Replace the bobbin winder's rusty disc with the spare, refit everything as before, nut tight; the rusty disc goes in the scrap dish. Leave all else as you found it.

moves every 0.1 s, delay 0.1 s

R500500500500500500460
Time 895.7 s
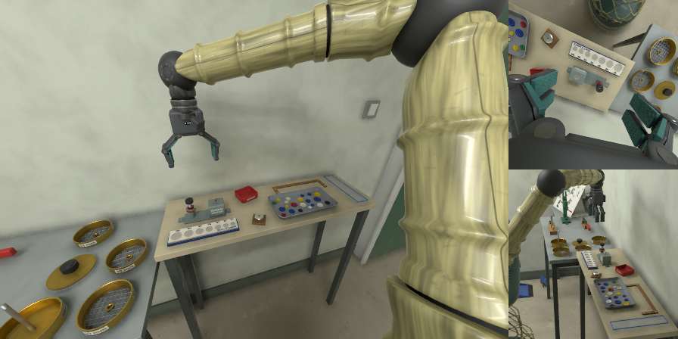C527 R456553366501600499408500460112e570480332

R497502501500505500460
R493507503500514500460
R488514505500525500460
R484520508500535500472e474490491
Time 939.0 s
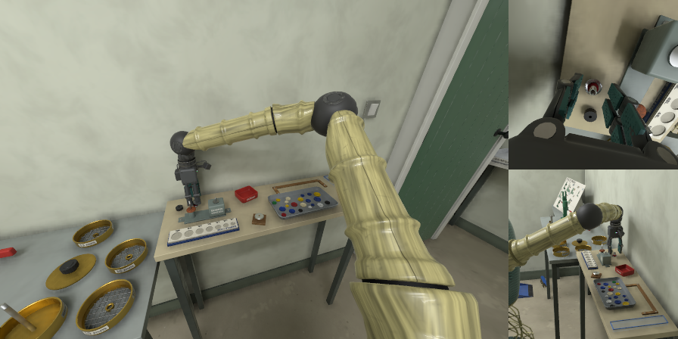C527 R438604393500600500528500404046e553519368

R502458487500505500500e506480487
R503464478500509500500e507478486
R505481469500513500500e508480486
R506498465500515500500e507483488
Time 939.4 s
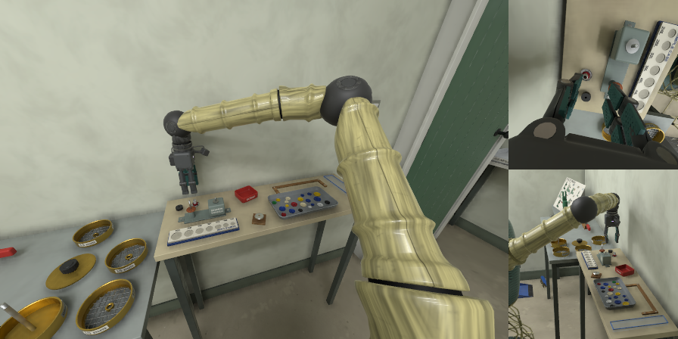C527 R439587386499600500518500402046e556511363

R505514470499513499500e504492494
R503522479499509500500
R501525490499505500500
R501521496
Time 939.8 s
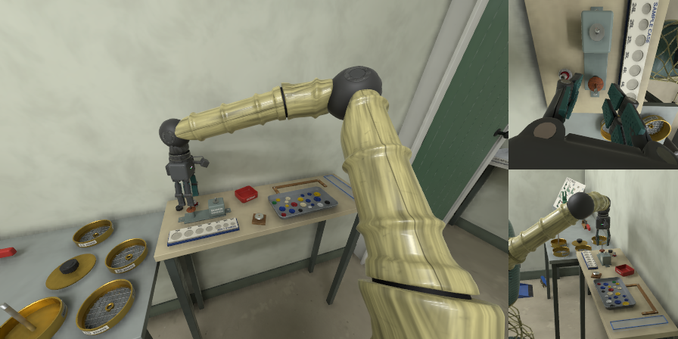C527 R441593375500600500502500400046e558506360

R500512498
hold
hold
hold
R499509500
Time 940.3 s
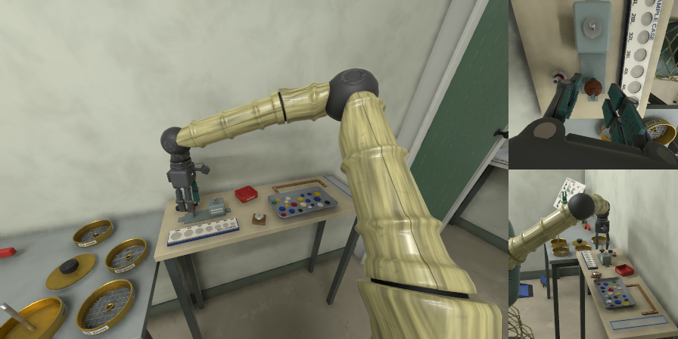C527 R442598374500600500501500400046e557507361

R499516500e497507505
R499512500e498506504
R500504500e500502502
hold
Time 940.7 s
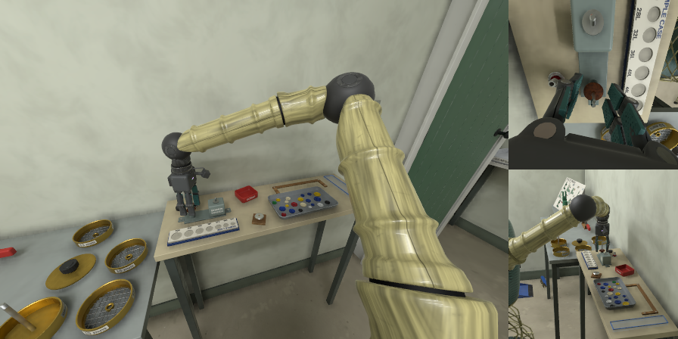C527 R441602374500600500501500400046e556509362

hold
R500501500500500500481
R500500500
hold
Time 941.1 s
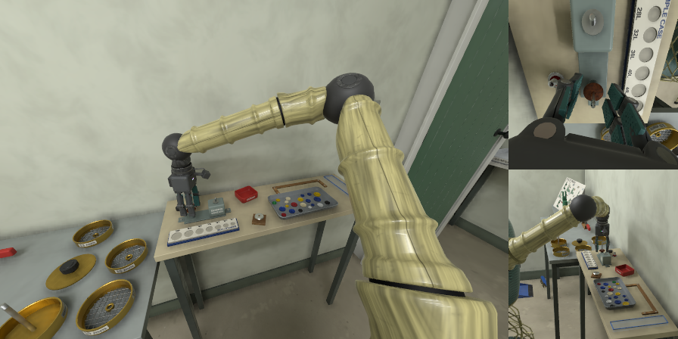C527 R441603374500600500501500400045e556509362

hold
hold
R500500499500500500494
hold
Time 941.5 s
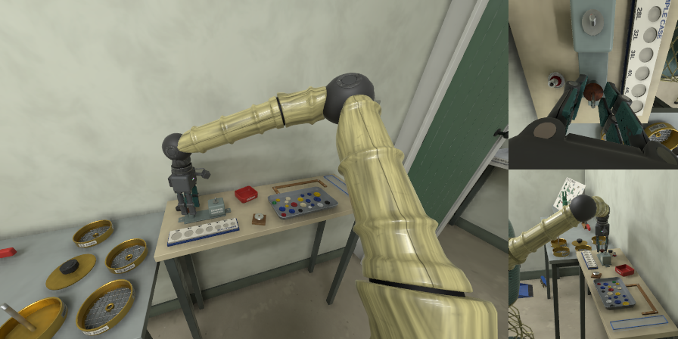C527 R441603374500600500501500400031e556509362

hold
hold
R499488500
R499477500
R500469500e505491493
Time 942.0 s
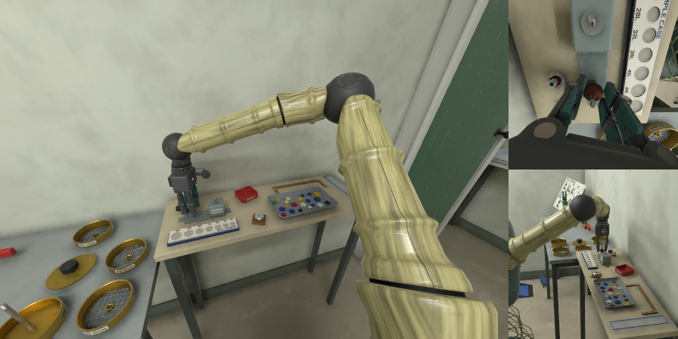C527 R441601374500600500501500400031e556508361

R502468501500501500500e507491493
R510474507500506500500e512492493
R521482514500512500500e519494493
R533490523500519500500e528496493
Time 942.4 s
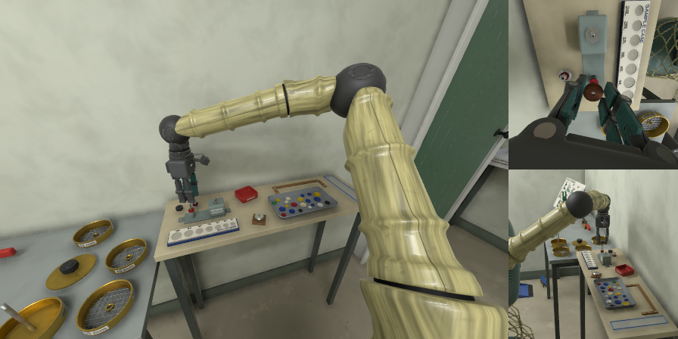C527 R443589375500600500497500400031e560504358

R542496530500524500500e533498493
R545499532500527499500e534499493
R546500532500527499500e532500492
R545499532500527499500e531500491
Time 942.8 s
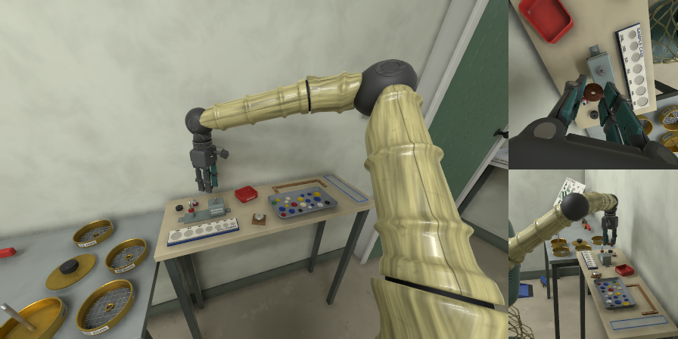C527 R460586387500600500464500407031e574504356

R545500533500527500500e530501491
R544505532501526500500e527503493
R542511530501525499500e524505495
R533523523500520499500
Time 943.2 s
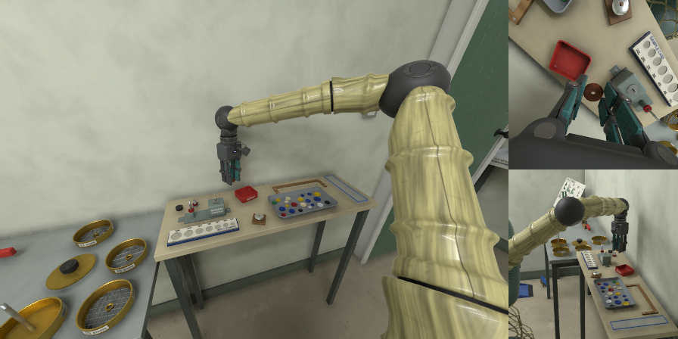C527 R479587402499600500430499428031e587504352

R522533516500513499500
R510533508500507499500
R503525503e501509506
R500513500
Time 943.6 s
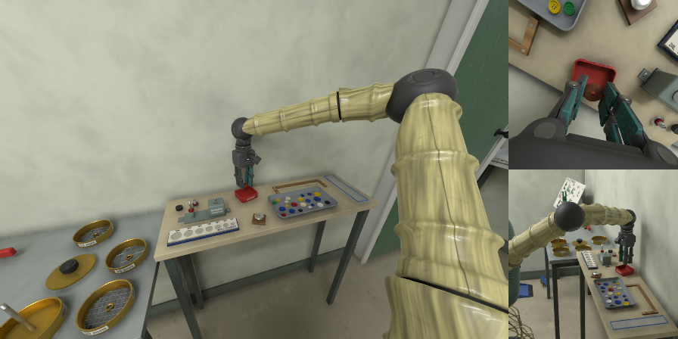C527 R490599409500600499416500445031e591508353

hold
hold
R499499499
hold
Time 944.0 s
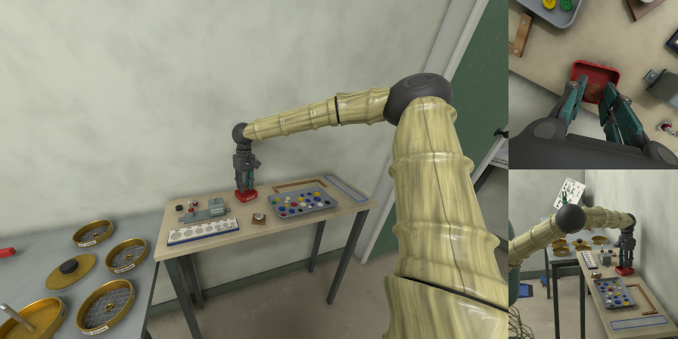C527 R490602409500600500416500446031e591509355

hold
R500501499
R501501499
R501502499
R501502499
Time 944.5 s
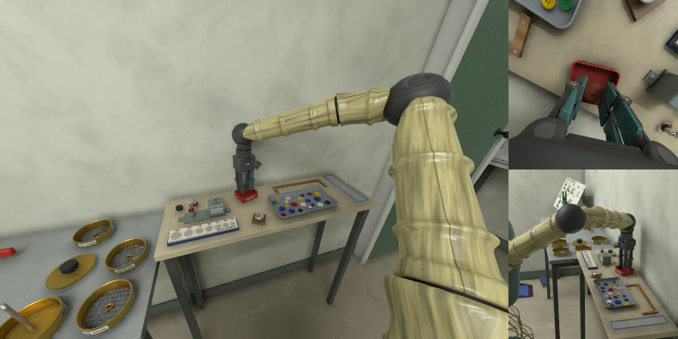C527 R490602409500600500416500446031e591510354

R501503499
R500504499
R500504499
R499504500
